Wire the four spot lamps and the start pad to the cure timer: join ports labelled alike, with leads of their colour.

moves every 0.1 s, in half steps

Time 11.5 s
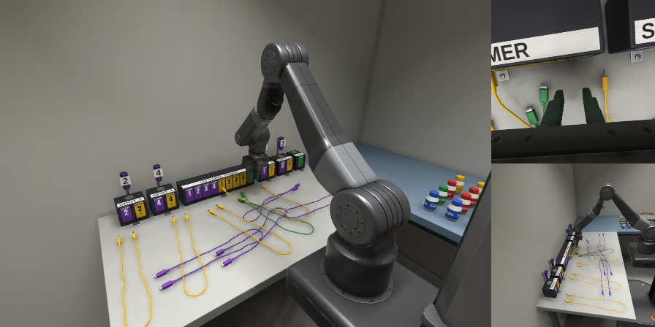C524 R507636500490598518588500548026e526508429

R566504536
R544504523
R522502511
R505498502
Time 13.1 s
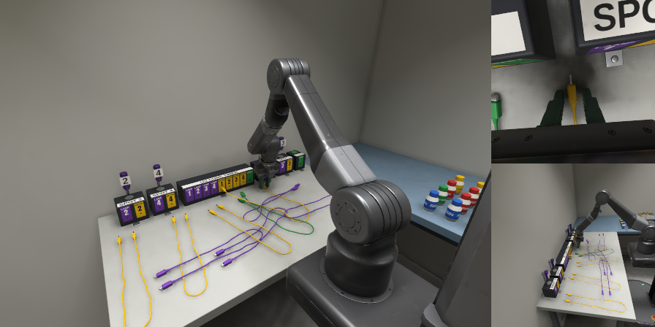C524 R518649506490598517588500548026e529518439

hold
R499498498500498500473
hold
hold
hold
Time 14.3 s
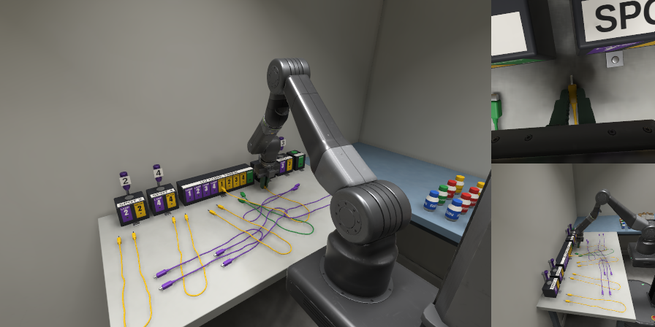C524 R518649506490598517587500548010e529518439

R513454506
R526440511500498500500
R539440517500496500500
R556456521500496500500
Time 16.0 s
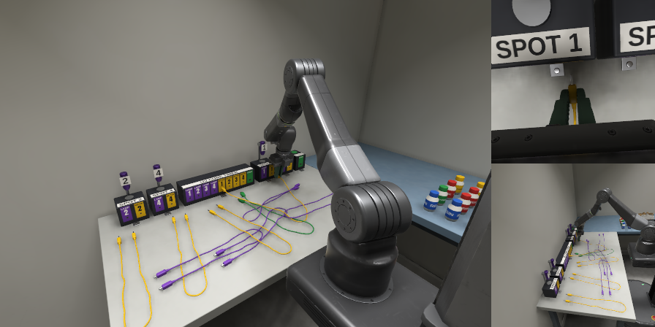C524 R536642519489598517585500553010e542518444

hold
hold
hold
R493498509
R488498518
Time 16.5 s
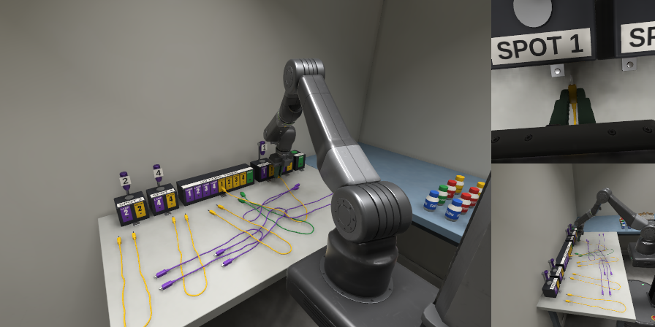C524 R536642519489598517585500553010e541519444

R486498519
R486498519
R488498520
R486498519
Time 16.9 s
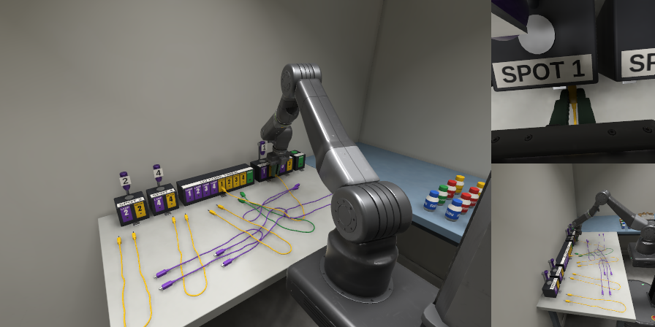C524 R533642524489598516585501553010e540522446

R486498519
R486498519
R491498514
hold
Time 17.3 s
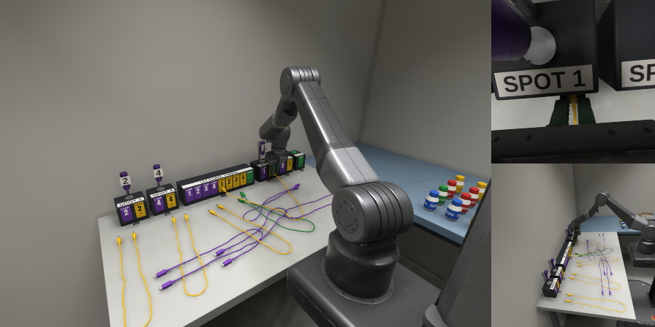C524 R532642526490598515585501553010e539524447

hold
R497498503
R502498495
hold
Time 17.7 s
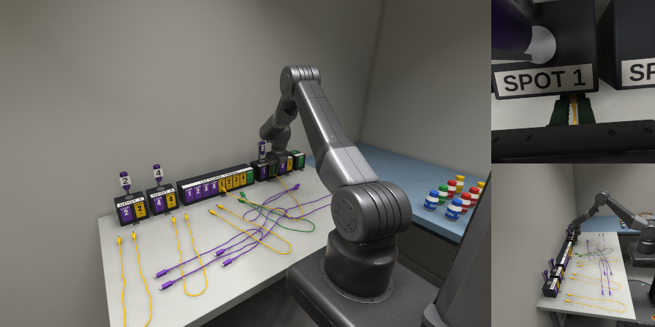C524 R532642526489598516585500553010e540523446

R501498493
hold
hold
R501496497500500500500
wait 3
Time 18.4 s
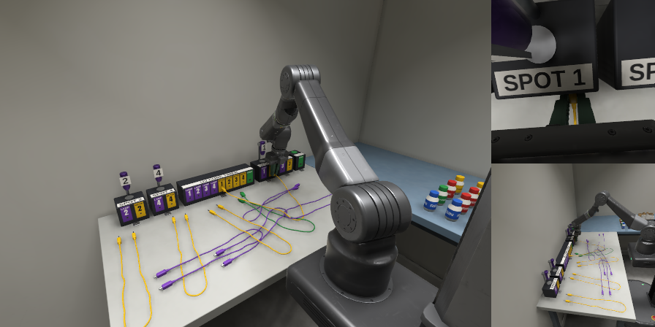C524 R532642526489598517585500553010e540522446

R500498496500500500516
hold
hold
hold
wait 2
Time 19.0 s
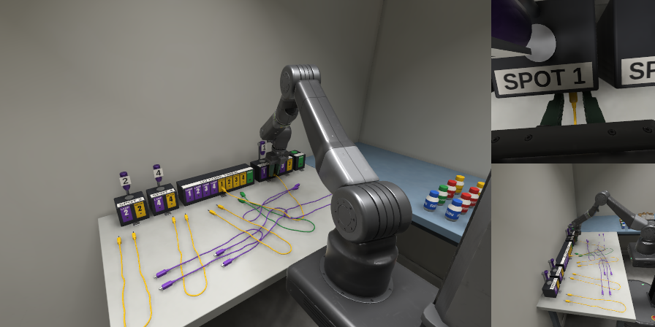C524 R532642526489598517585500553026e540522446

R500490494
R502474482
R494462468
R473464453500502500500
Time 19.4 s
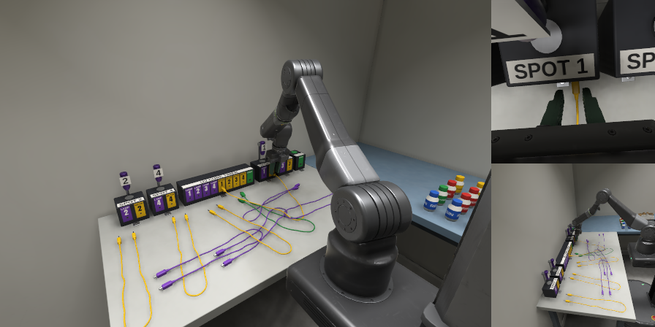C524 R532637522489598517585500553026e540517443

R448476441500506500500
R428490432500510500500
R415500426500512500500
R411504423500514500500
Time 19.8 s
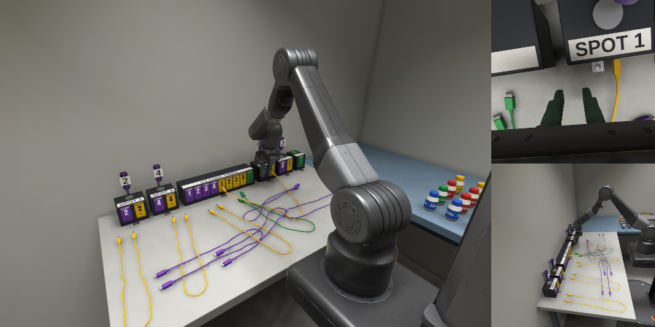C524 R517635508490598518588500547026e531510434

R414504425500514500500
R415504426500514500500
R422506434500512500500
R441504450
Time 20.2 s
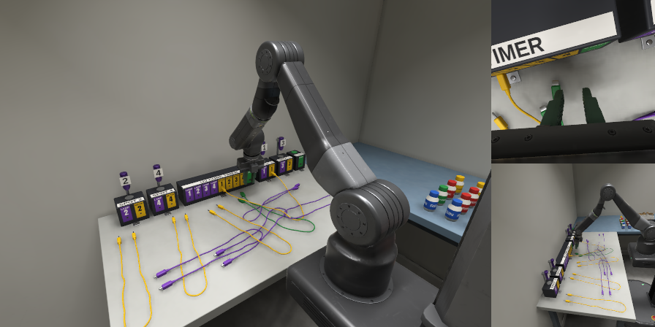C524 R498636492493598519593500537026e520507425

R466502468500504500500
R487502484
R498500494
hold
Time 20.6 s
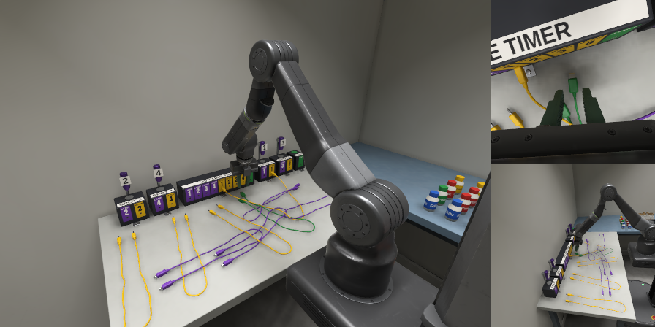C524 R493637488493598519593500536026e517507422

hold
hold
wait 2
R500500500
hold
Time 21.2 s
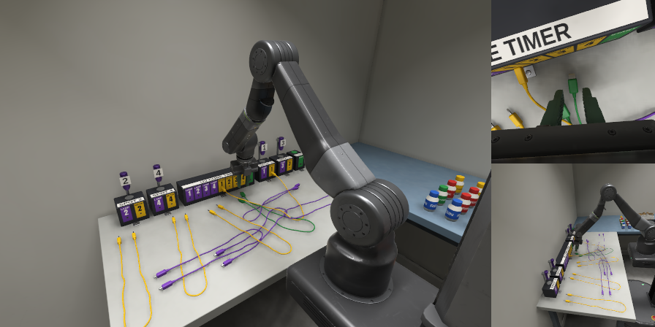C524 R493637488493598519593500536026e517507422

R502498499
hold
R502500499
R502516499500496500500
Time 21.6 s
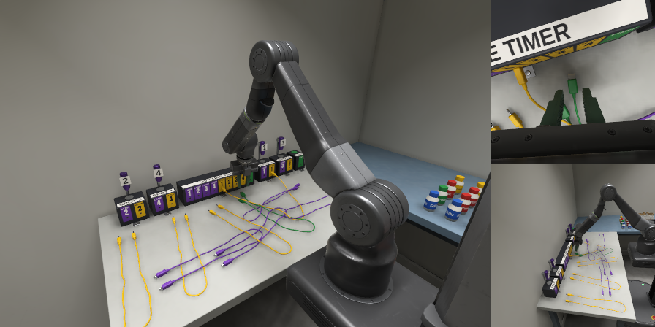C524 R493637488493598519593500536026e517507422

R500536500500494500500
R499544498500494500500
R501540497
R501530497
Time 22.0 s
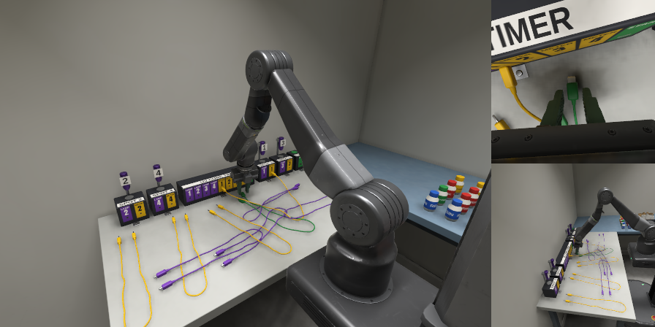C524 R493646488493598518592500539026e514512426

R502522499
R500512500
hold
R501498497
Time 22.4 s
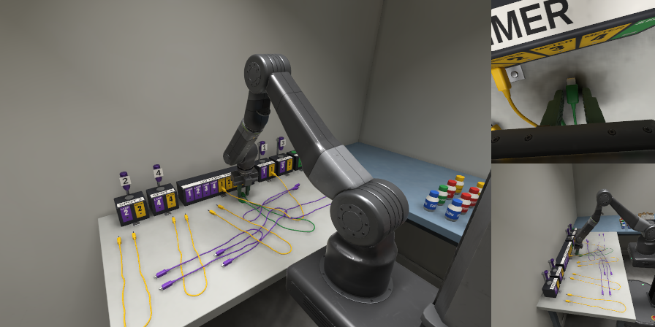C524 R493649489493598518592500539026e513515428

R501496497501500502473
hold
hold
hold
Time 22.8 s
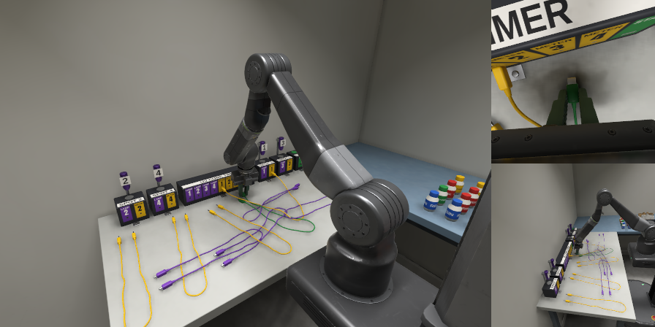C524 R493648488492598518592500539016e513514428

hold
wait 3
R508478503
R518456508
R533444517500498500500
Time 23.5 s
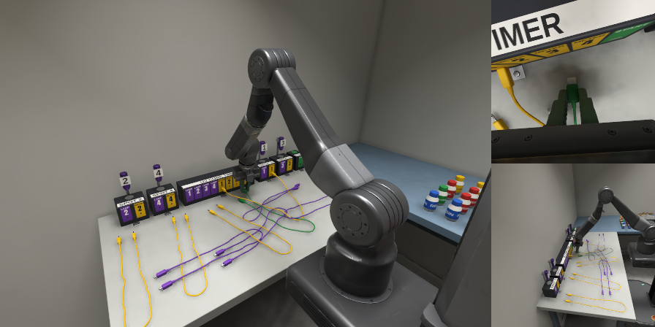C524 R496642490492598519592500539015e516511426

R545444527
R559456535500498500500
R570472541500496500500
R585486550500496500500
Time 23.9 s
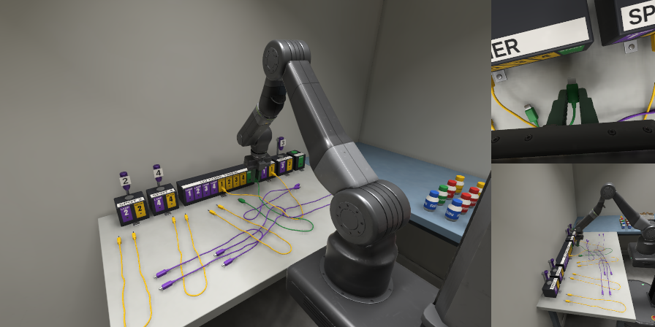C524 R510634498491598518591501542015e526507427

R595494555500496500500
R598498558502494499500
R600498557501494497500
R600498557499494498500
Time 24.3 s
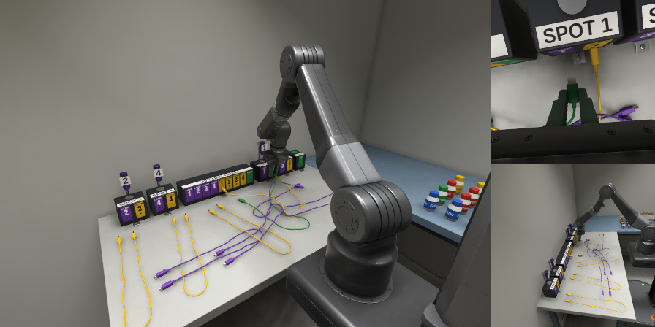C524 R532634511491598517589500546015e538509435

R600500557500494500500
R598500558502494499500
R598498558502494499500
R598496558502496499500
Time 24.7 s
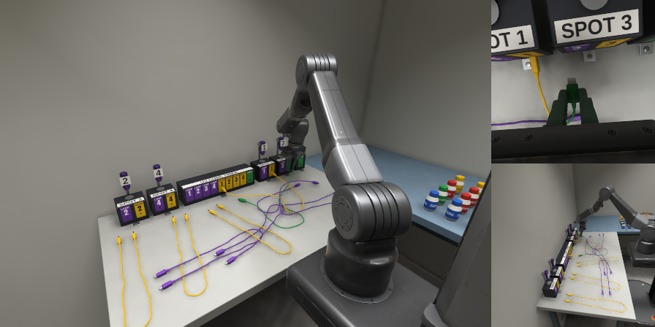C524 R554634525490598517587500550015e551515443

R600498557502496499500
R597500554502496499500
R591502554502496499500
R570510552
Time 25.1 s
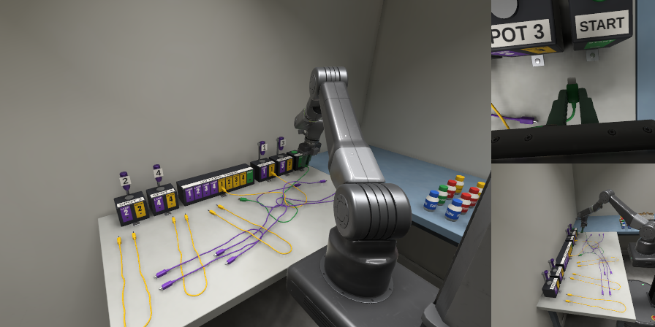C524 R575635537489598517585500552015e563524450

R547520548500498500500
R522528539
R505530528
R497518514
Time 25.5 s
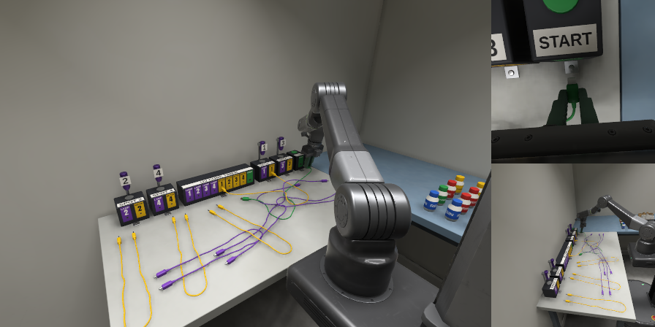C524 R579642545489598517585501553015e566536457

hold
hold
hold
hold
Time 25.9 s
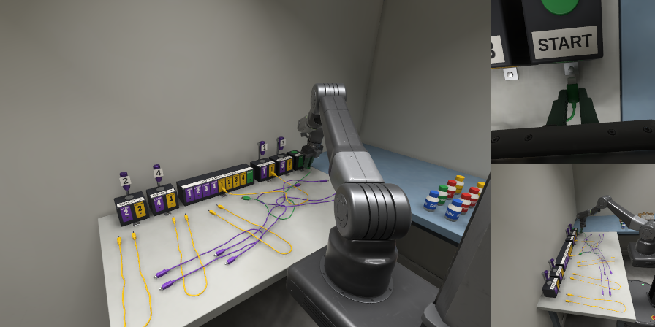C524 R579642546489598517585500553015e566537457

hold
hold
R497496499
hold
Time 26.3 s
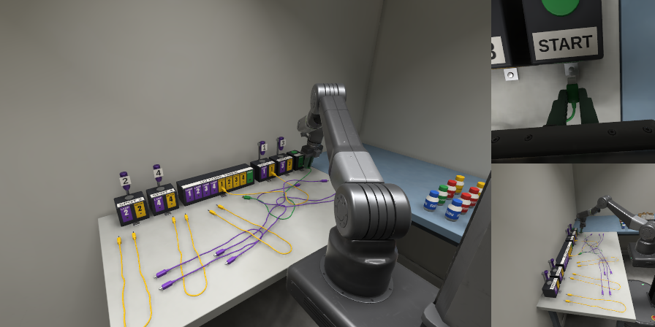C524 R578641546489598517585500553015e566537457

R499498496
hold
hold
hold
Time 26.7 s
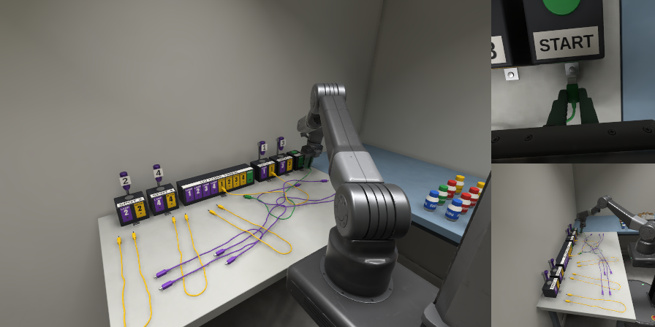C524 R578642546489598517585500553015e566537457

R495498509
R488498518
R483498522
R484496524
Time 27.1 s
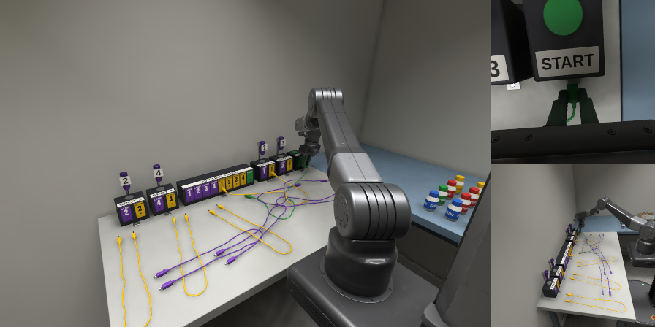C524 R576642550489598517585500553015e565540458

R486498519
R489498515
R488498518
R487498520
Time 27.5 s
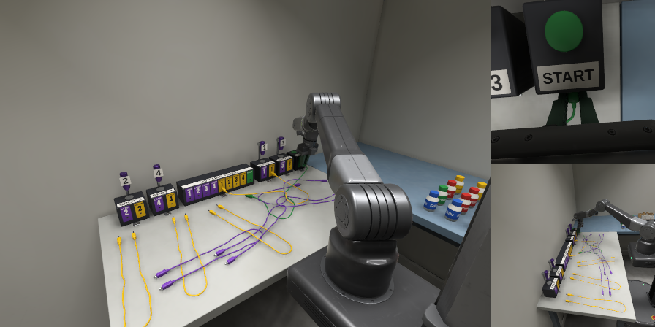C524 R575641552489598515585501553016e564545460

R489498515
hold
hold
R497498503
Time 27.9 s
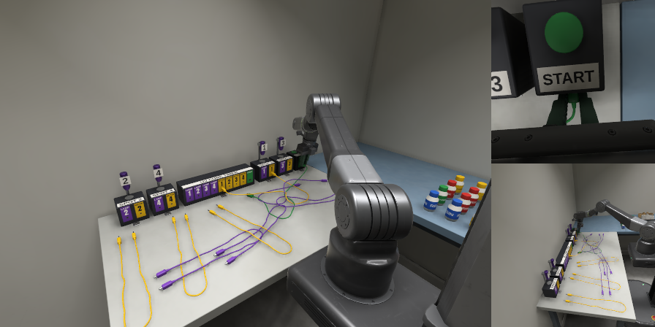C524 R575641552489598515585501553015e564546460

R502498495
R501498493
hold
hold
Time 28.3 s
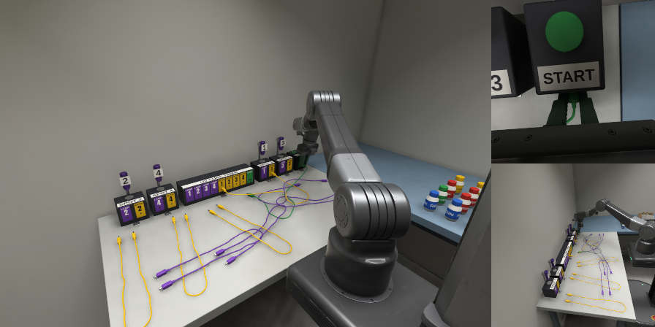C524 R575642552489598518585500553015e564543460

hold
hold
R500498496500500500511
hold
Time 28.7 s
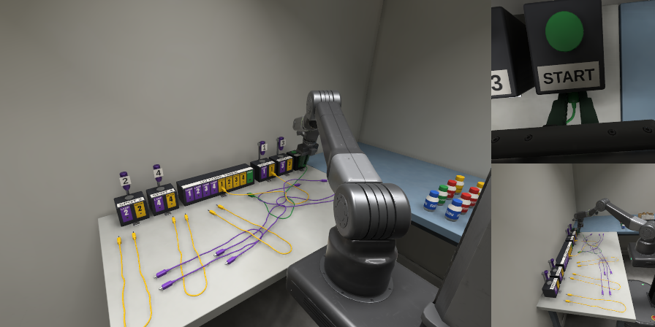C524 R575642552489598518585500552017e564543459

hold
R500498496
R499490492
R499472481
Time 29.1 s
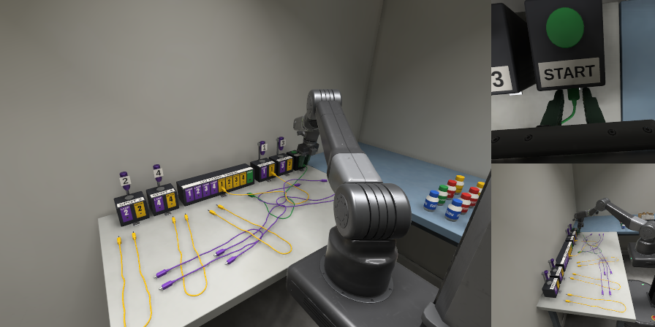C524 R575640551489598517585500553026e564542459

R489460466500498500500
R465464449500496500500
R438476436500496500500
R419488427500494500500
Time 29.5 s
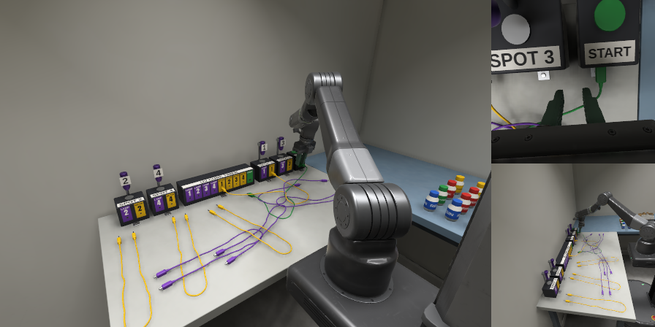C524 R565634539489598517584500555026e560528453

R409496422500492500500
R406500421499490498500
R406500421497488499500
R406500421498488501500
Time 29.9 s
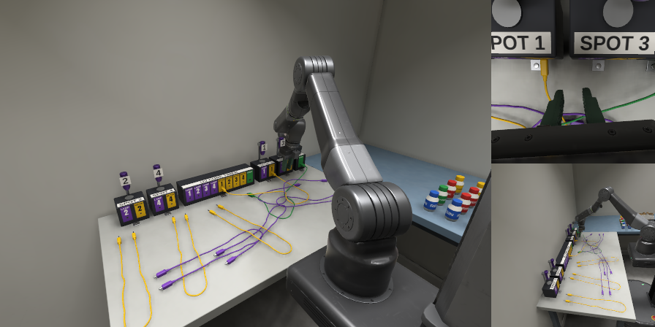C524 R544634522488598516579500561026e549517444

R407500423500488500500
R406500421500488500500
R406502421498488501500
R408504420498490501500
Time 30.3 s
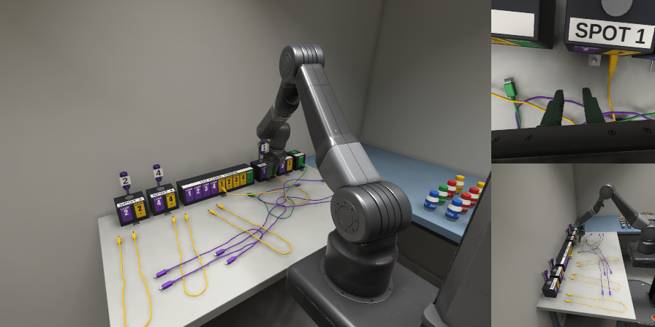C524 R523635505487598514573500568026e538509435

R409506422500490500500
R409510424500490500500
R417512432501492502500
R439512449
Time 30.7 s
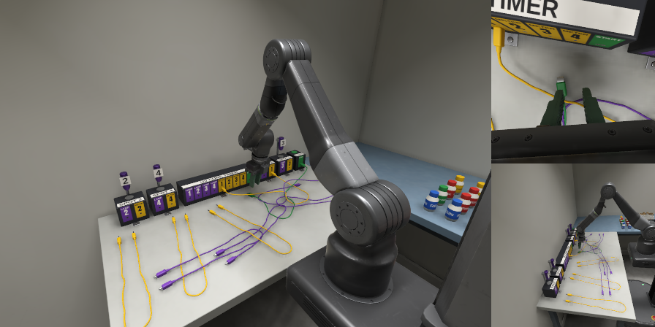C524 R504638490485598514569500573026e526506427

R463508467498498501500
R485504484
R498500494
hold
hold
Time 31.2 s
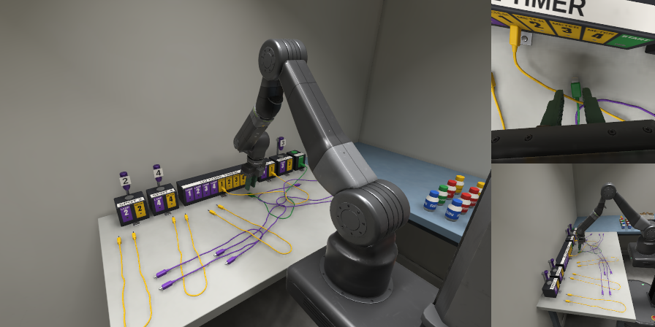C524 R501639487485598513568500573026e523506425

hold
hold
R502500499
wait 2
R495506509502496499494
